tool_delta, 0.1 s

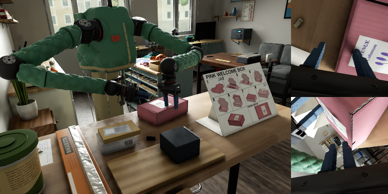R -13 418 1112, 96 29 2, -28 89 36, 14. L 113 435 999, 5 100 -6, -63 8 77, 60. Base. Camera 526, -2 36 93, 100 5 0

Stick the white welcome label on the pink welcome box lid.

R479519505498499502500 L500500502501500500501 B500500500
